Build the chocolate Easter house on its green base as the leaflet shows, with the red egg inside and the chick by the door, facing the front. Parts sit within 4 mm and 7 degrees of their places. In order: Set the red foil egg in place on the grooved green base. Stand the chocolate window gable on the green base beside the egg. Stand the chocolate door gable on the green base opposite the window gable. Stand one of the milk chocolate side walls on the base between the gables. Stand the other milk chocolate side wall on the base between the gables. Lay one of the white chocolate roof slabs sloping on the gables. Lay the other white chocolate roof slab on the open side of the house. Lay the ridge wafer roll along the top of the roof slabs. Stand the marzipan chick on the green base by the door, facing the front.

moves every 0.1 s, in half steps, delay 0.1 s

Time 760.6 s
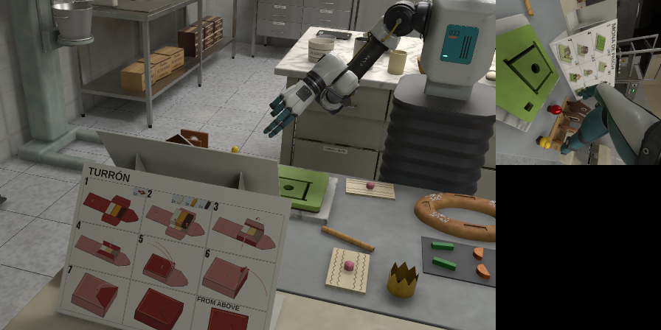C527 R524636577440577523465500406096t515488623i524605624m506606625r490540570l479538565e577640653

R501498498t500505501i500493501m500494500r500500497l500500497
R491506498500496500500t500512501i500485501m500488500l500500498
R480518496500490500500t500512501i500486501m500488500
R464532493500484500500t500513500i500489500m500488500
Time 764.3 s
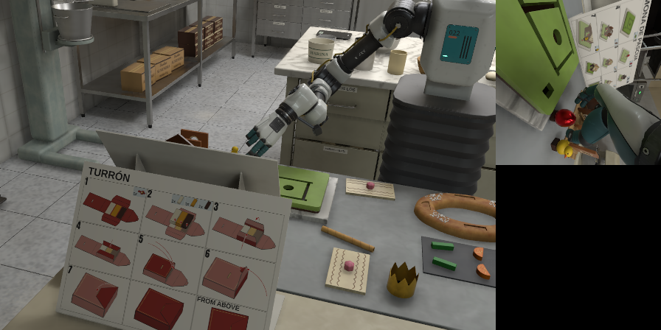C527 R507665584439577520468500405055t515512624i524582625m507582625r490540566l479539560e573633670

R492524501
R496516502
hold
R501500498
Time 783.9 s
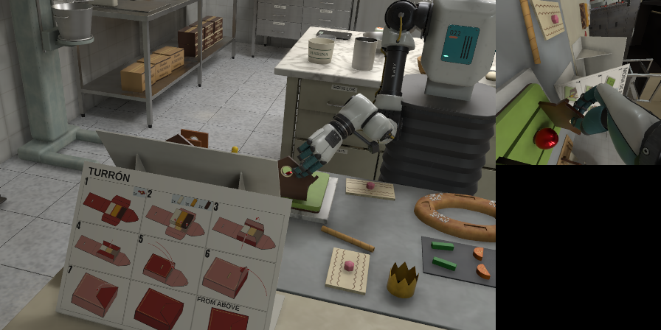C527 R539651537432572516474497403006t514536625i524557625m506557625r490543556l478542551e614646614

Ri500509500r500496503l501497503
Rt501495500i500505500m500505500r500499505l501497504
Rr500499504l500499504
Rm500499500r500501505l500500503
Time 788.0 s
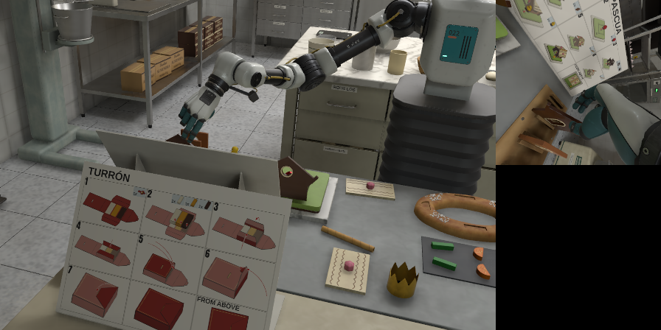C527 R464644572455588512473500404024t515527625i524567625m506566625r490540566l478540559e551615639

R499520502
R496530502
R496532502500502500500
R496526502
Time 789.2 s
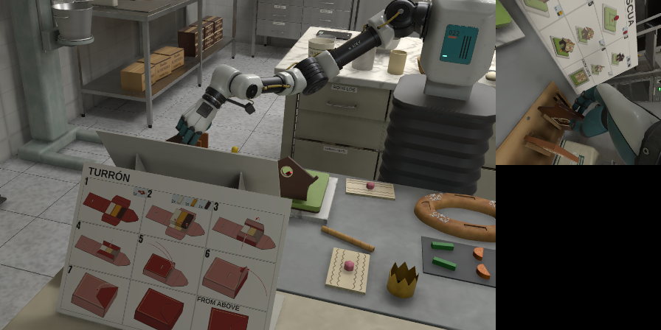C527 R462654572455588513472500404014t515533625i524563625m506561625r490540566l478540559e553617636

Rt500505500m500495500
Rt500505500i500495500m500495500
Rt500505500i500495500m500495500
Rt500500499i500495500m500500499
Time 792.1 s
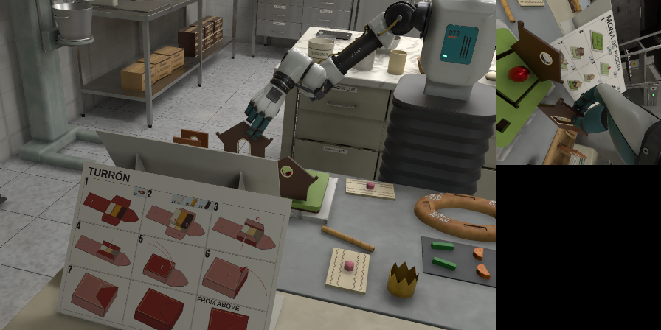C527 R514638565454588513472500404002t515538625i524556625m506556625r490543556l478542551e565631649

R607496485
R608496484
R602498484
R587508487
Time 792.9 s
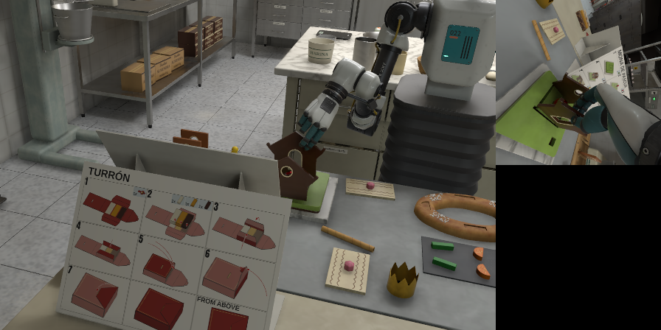C527 R544643561455588513472500404002t515538625i524556625m506556625r490543556l478542551e601649630

R503502500
hold
hold
Rt501519493i498492497m499488494
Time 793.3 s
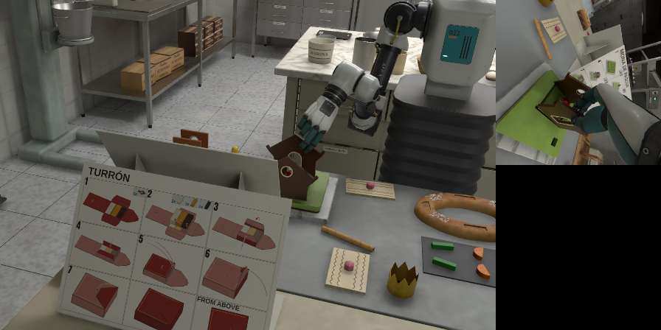C527 R545644561455588513472501404002t515538625i524556625m506556625r490543556l478542551e601649630

hold
hold
hold
hold
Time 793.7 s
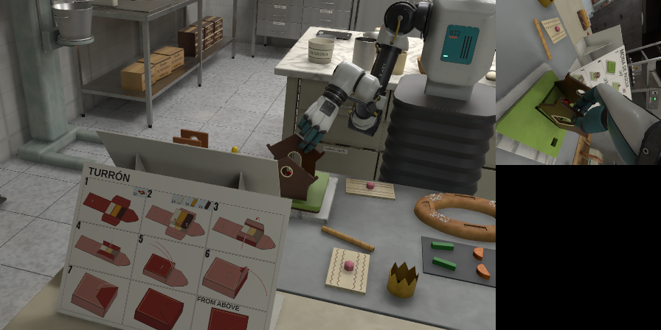C527 R544644561455588513472501404002t515538625i523556625m505555625r490543556l478542551e601649630

R501496498
hold
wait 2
R502498501500498500500
R500498500501496498500
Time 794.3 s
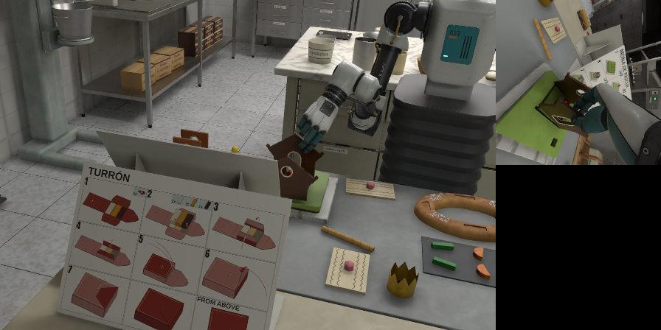C527 R544644561455588513472501404002t515538625i523556625m505555625r490543556l478542551e601649631

R499496502503494497500
R499496502501494496500
R499496502500494497500
R499496502501494498500
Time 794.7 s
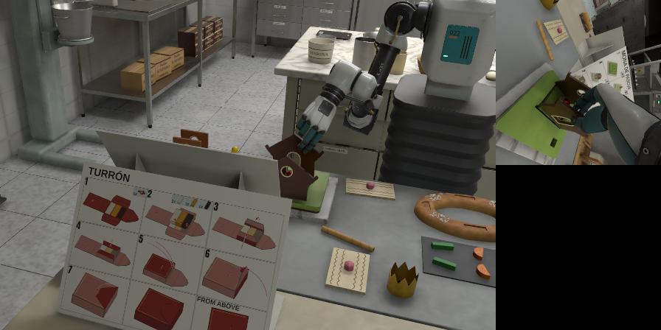C527 R544644561457589512476502403002t515538625i523556625m505555625r490543556l478542551e596648633

R499498502501496498500
R502502501
R503506500
R503506500t500519493m501488493
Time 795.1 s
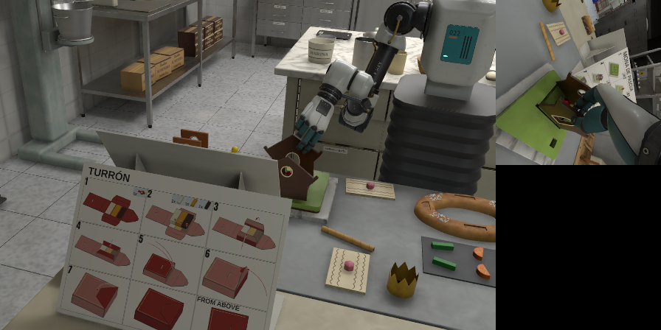C527 R543645561457590512479503402002t515538625i523556625m505555625r490543556l478542551e595648634

R500504500
R499504502
R500506500502500501500
R503508500502500504500
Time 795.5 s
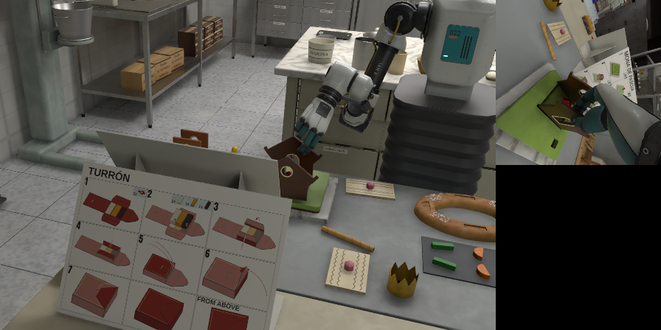C527 R543646561457590512479503402002t516538625i523556625m508555625r490543556l478542551e595648635

R500496500500500500500
hold
hold
hold
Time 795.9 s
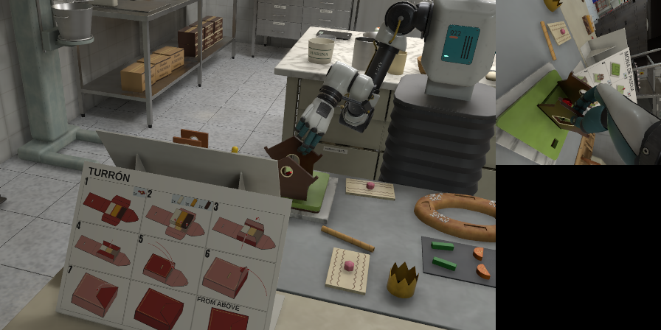C527 R543646561457589512479503402002t516538625i523556625m508555625r490543556l478542551e594648635

hold
hold
R504496498502500501500
R508494496502502504500
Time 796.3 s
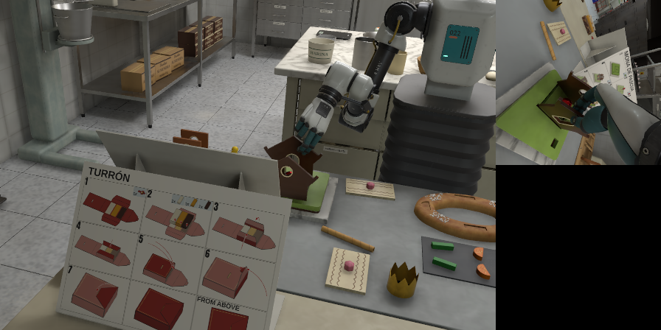C527 R543646561457589512479503402002t516538625i523556625m508555625r490543556l478542551e595648635

R511494496503502505500
R511494496503502505500
hold
R506496500502500501500
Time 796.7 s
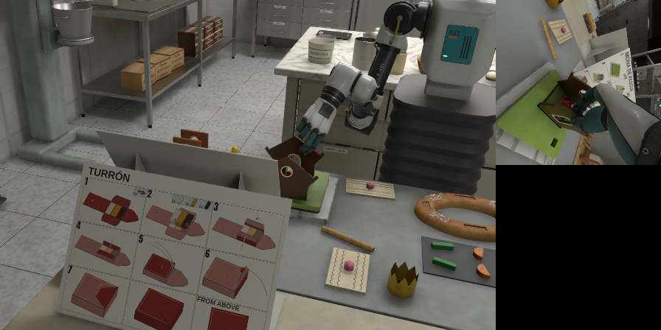C527 R544645561454588514477504403003t516538625i523556625m508555625r490543556l478542551e600649631

hold
hold
Ri499493498m497488494
hold
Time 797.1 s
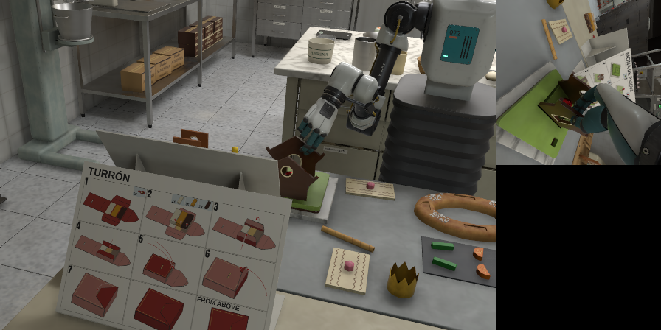C527 R544645561454588515478505403003t516538625i523556625m508555625r490543556l478542551e600649631

hold
R500494500
R496490502500502497500
R495488503501502496500
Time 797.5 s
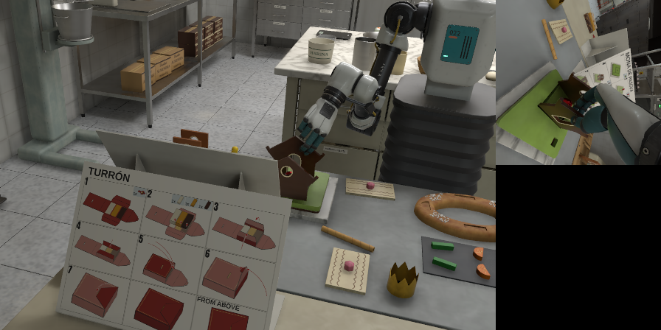C527 R544645561455588515478505403003t515538625i524556626m506555625r490543556l478542551e599648631

R496488502501502496500
R497494500
R500500500
R503504500
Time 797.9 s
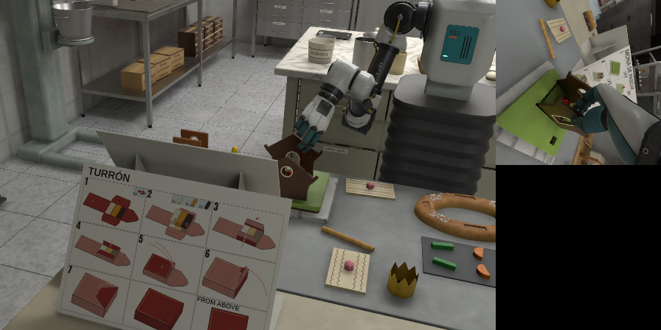C527 R543644561457589516476506403003t515538625i524556626m506555625r490543556l478542551e596647631

R503506500
R500506500
R499504502
R499504502
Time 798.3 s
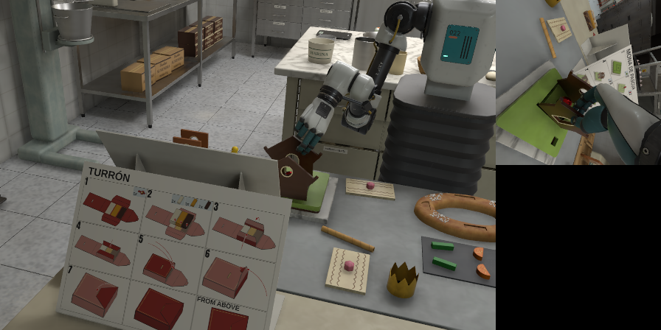C527 R543645561457589516476506403003t515538625i524556626m506555625r490543556l478542551e596648632

R503508500502500504500
R506510500502500507500
R500496500500500497500
hold
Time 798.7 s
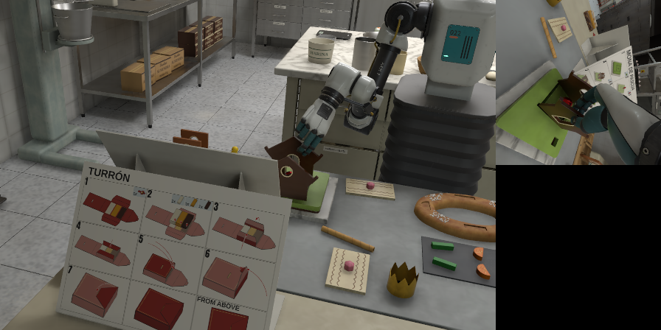C527 R544646561455588516476505403002t515538625i524556626m506555625r490543556l478542551e597648632

hold
hold
hold
hold
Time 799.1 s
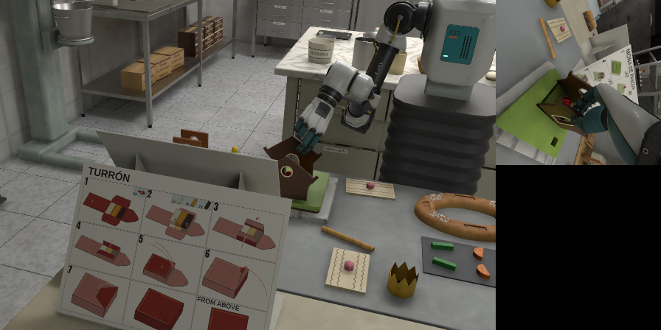C527 R543645561457589515476505403003t515538625i524556626m506555625r490543556l478542551e596648632

R503496500502500504500
R506494500500500506500
R508494499500498506500
R511496499502498507500
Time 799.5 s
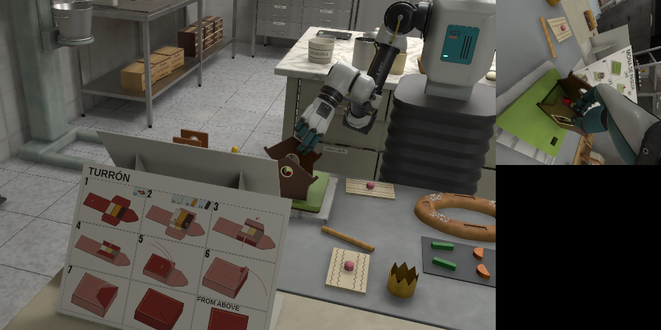C527 R543645561455588516476505403003t515538625i524556626m506555625r490543556l478542551e598648631

R511496499502498507500
R510496498502500507500
Rt498519493
R503498500500500503500
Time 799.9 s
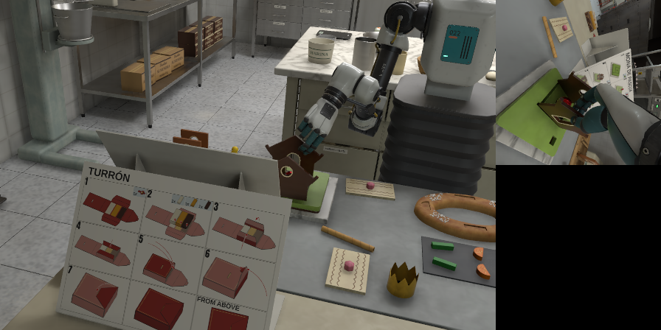C527 R544645561451586517477506403003t515538625i524556626m506555625r490543556l478542551e603649629

hold
hold
hold
hold
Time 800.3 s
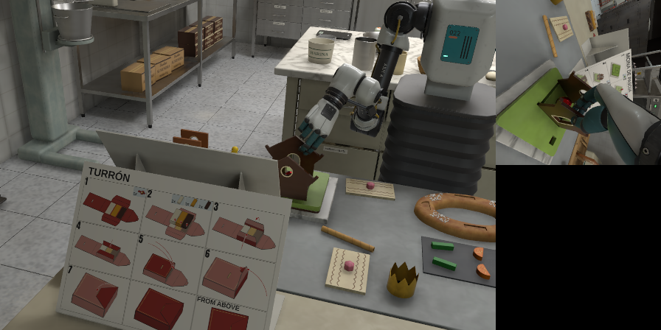C527 R544645561451585517477506403003t514538625i524556626m506555625r490543556l478542551e603649629

R503494500498500499500
R500492500498500496500
R499492502498500493500
R499490502498500493500
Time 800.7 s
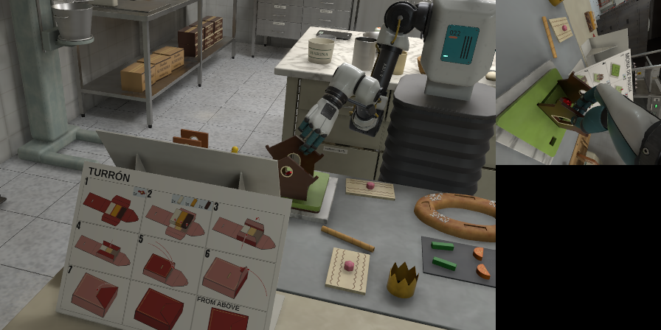C527 R544645561453587516477505403003t514538625i524556626m506555625r490543556l478542551e600649630

R499490502497502495500
R499490502497502495500
R500496500
R500500500
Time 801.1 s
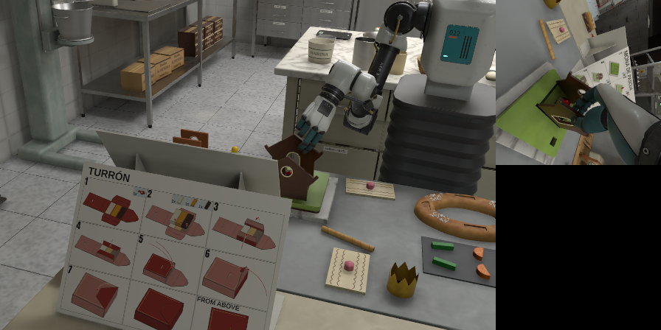C527 R543644561457589514477504403003t514538625i524556626m506555625r490543556l478542551e596648631

R503506500
R503506500
R500504500
R499502502
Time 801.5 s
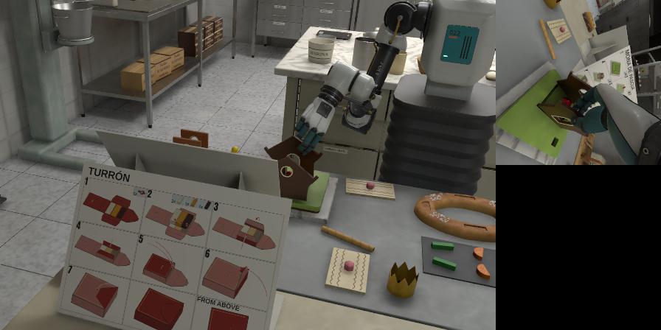C527 R543646561457589514477504403003t514538625i524556626m506555625r490543556l478542551e596648632

R502502501
R506504500502500504500
R510504498502500507500t500519493m499488493
R513504498502500510500
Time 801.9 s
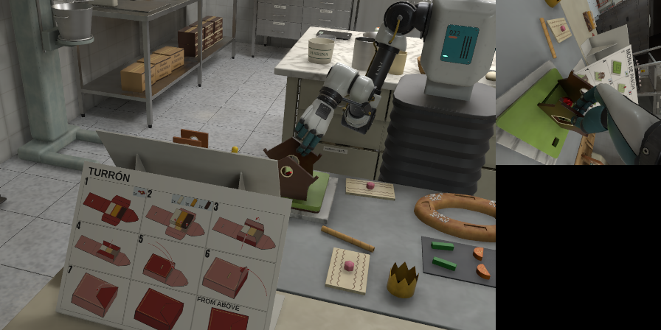C527 R543647561456588515477505403003t514538625i524556626m506555625r490543556l478542551e599649632

R510506498502500510500
R508508499502500507500
R507508498
R504506498500500503500
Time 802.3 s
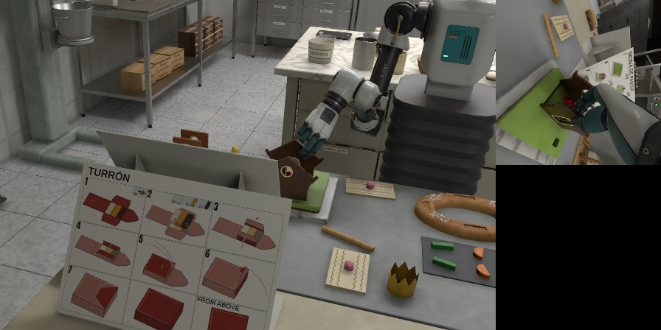C527 R544649561451586516476505403003t515538625i524556626m507555625r490543556l478542551e605650631

R503504500
R503502500
R503502500
hold
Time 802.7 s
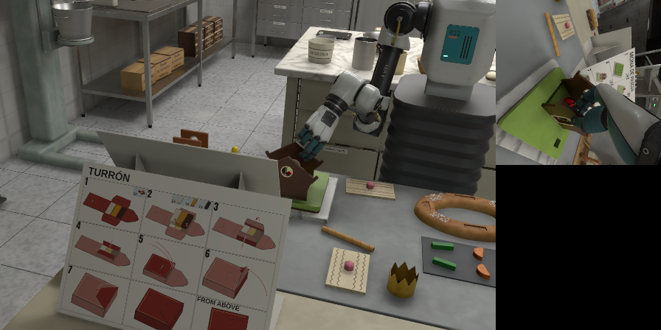C527 R545650561450585516476504403003t514538625i524556626m507555625r490543556l478542551e606650632

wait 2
R503502500t500510497i500497499m499494497
R503502503t500499500i500499500m500499500
Rt500498500i500502500m500502500
Rt500496500i500504500m500504500
Rt500491499i501511500m500511500r500499502l500499502
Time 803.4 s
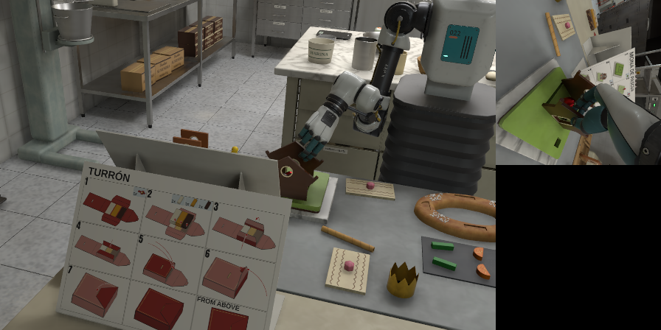C527 R545651561450585516476504403007t514535625i524557626m506556625r490543556l478542551e606650632

Rt501491499i500510500m500510500r500497503l500499504
Rt501495499i500505499m500506500r500498506l500499503
Ri499500500r500499504l501499505
Rt500501500
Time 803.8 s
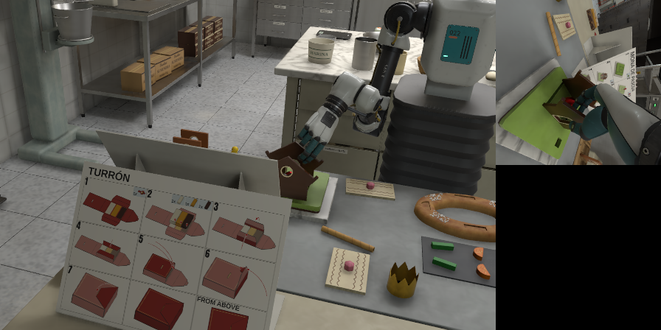C527 R545651561450585516476505403024t515527624i524566625m506566625r490540560l478540555e606650632

R503494500r500500502l501499504
R505486497r500500502
R510474495r500500502
R512460495r500500502l500500501
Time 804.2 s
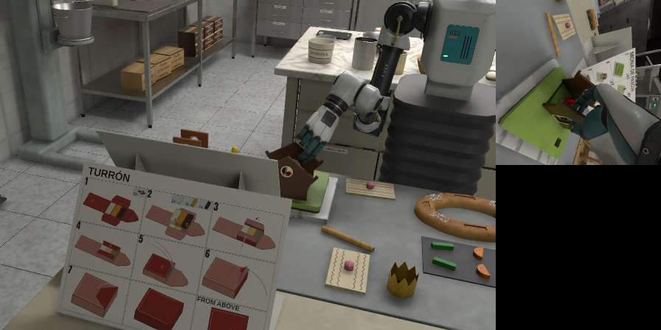C527 R545649561450585516476505403022t515528624i524565626m506566625r490540563l479539559e606650630

R514452496r500500502
R513460498r500500502
R510472498
R506484500
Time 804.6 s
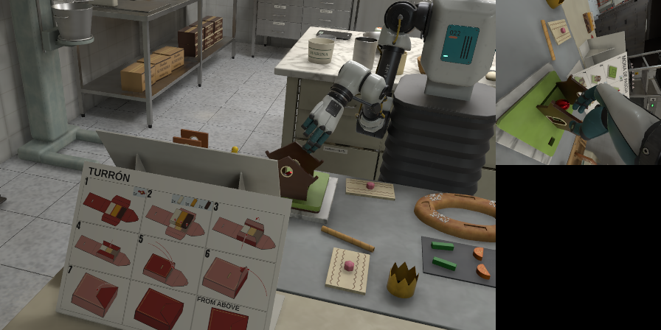C527 R547641560450585516476504403022t515528624i523565626m506566625r490540565l479539560e607649624

R503492500
hold
hold
R494488495501496498500t500499500i500501500
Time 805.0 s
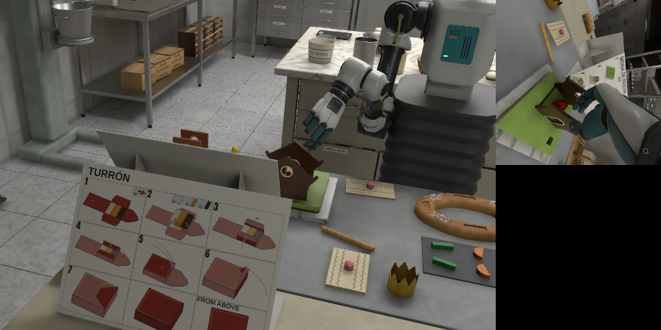C527 R547640560450585516476504403022t515528624i523565626m506566625r490540566l479539560e607649624

R485476490503494500500
R469462484506490502500
R453450478509486502500
R436440477507484501500
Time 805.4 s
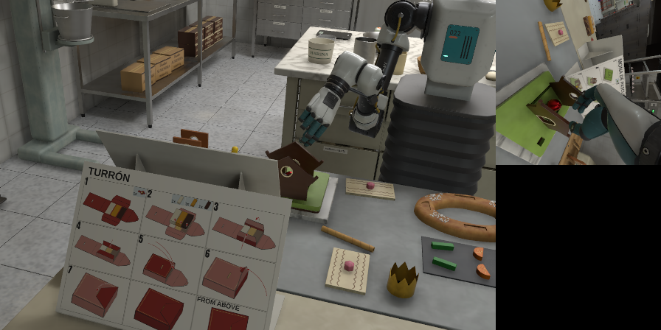C527 R541633557449584516483509402024t515527624i524566626m506566625r490540566l479539560e595644620

R426438479508482499500
R415446489507484498500
R409458499507488495500
R402474511505492494500
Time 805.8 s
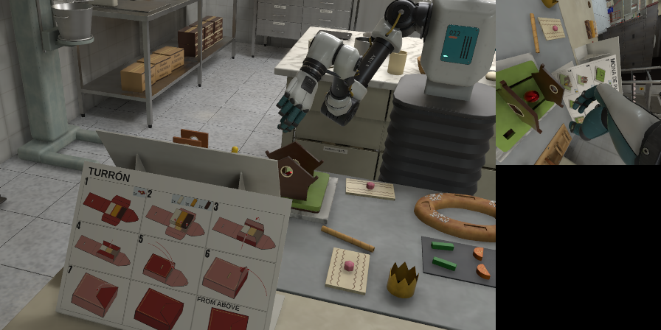C527 R522623554449584516495515401024t515527624i524566626m506566625r490540566l479539560e571631620

R401490524502496494500
R402506532500500494500
R408520538497504495500
R411530543495506493500
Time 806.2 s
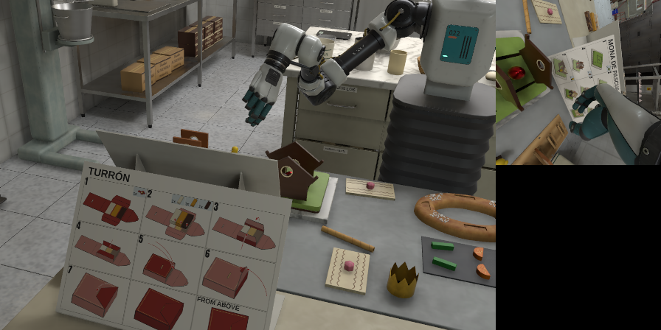C527 R501624560453587516496516401024t515527624i524566626m506566625r490540566l479539560e556620633

R416536547494508495500
R419538549493510496500
R422542549493510496500
R421542554491512498500
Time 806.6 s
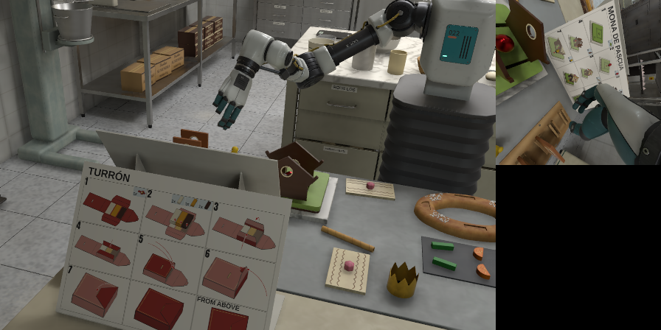C527 R483633571458589516490512401024t515527624i524566626m506566625r490540566l479539560e550612646

R425542555490514499500
R425540557490514499500
R428538557488514498500
R438534552490514499500
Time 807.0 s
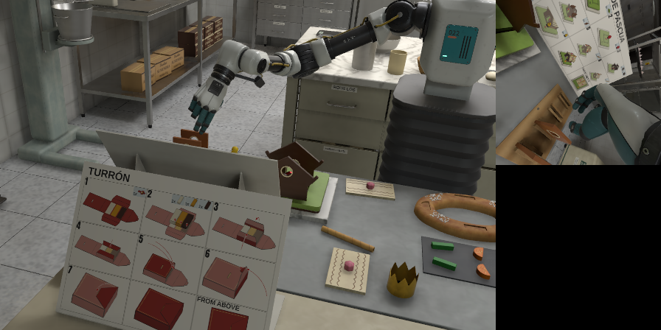C527 R467643582461591513480505402024t515527624i524566626m506566625r490540566l479539560e547608653

R450528544492512501500
R467518530493508502500
R480508520496504502500
R492502509499502502500
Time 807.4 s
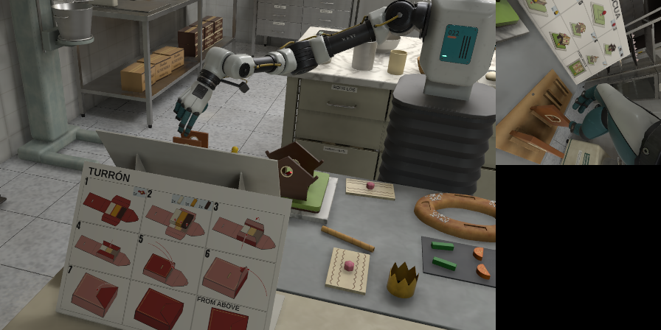C527 R458648589462592511473500404024t515527624i524566626m506566625r490540566l479539560e547606654

hold
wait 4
R504496501
hold
R504494501
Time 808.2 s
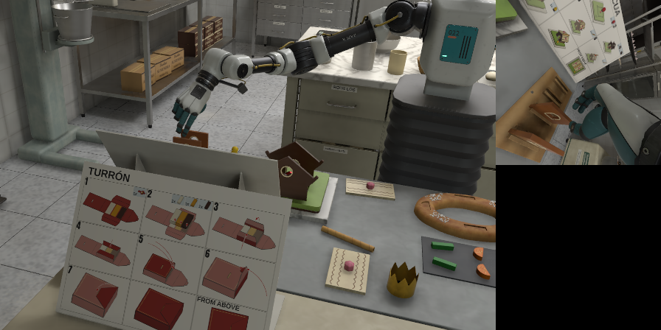C527 R458648590461591511473500404024t515527624i524566626m506566625r490540566l479539560e547606654

hold
R504496501
hold
R504498501
R502506501
R502518501
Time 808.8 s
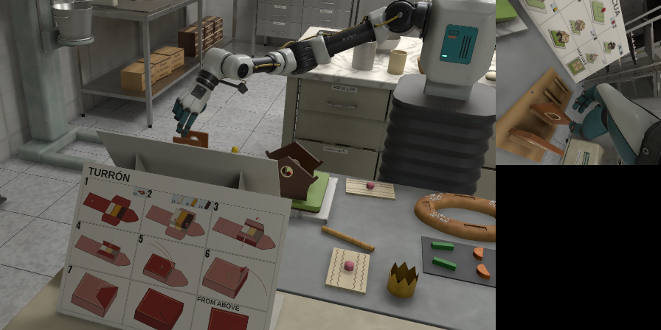C527 R458648590461591511473500404024t515527624i524566626m506566625r490540566l479539560e547607654

R499528502
R497534503
R499528502
R502518501
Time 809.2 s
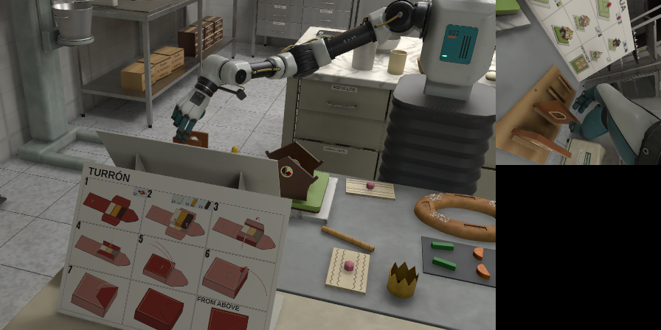C527 R457655590461592511473500404024t515527624i524566626m506566625r490540566l479539560e548610651

R502506501
hold
hold
Rt500505500i500494500m500496501
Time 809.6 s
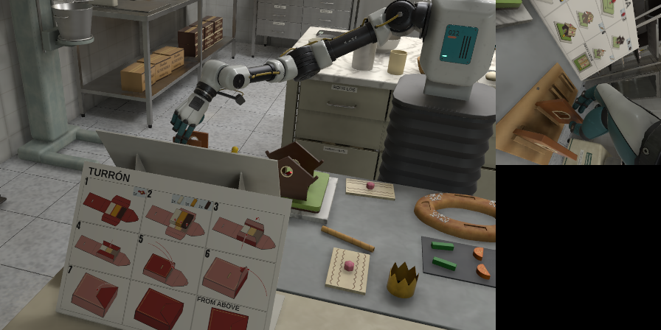C527 R456657590461591511473500404024t515527624i524566626m506566625r490540566l479539560e549610650

hold
Rt500505500i500494500m500495500
Rt500505500i500494500m500494500
Rt500504500i500494500m500494500
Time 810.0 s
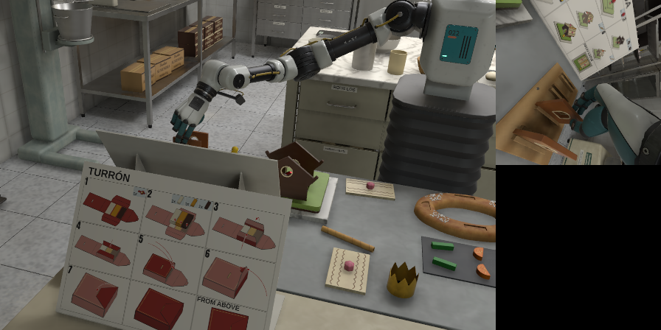C527 R456657590461591511473500404012t515533624i524559626m506560625r490540566l479539560e549610650

Rt500504500i500493500m500495500
Rt500505500i500493499m500494499
Rt500500499i500498499m500494500
Rt500506498i499496498m500498499
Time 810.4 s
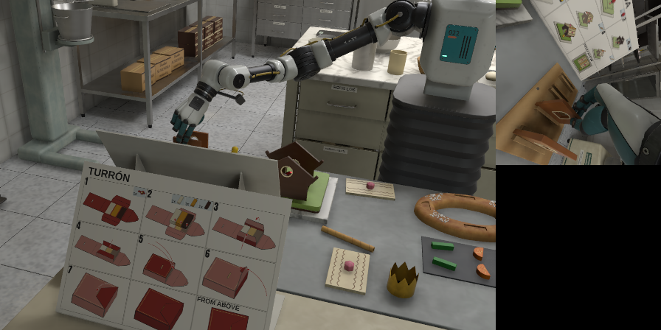C527 R456657590461591511473500404005t515534625i524554626m507554626r490540566l479539560e549610650

Rt501512496i498495498m499497498r500500497l500500498
Rt502518494i498493497m499496496l501500497
Rt502516495r500500497
Ri498492497m500494497r500500497l501501497
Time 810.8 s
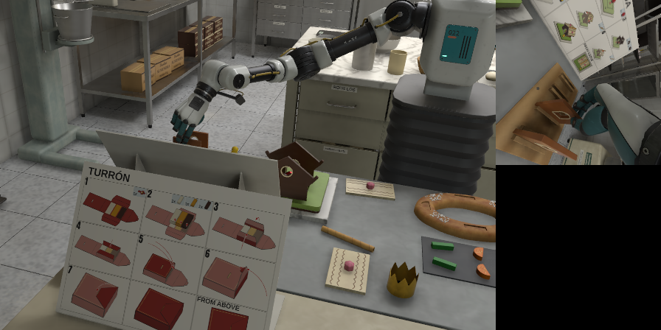C527 R456657590461591511473500404003t515536624i524554625m506555625r490540563l479539557e549610650

Rr500500497
Rl500500498
R504494501i499491497r500500497l500500498
R504482501
R504466501r500501497l500501498
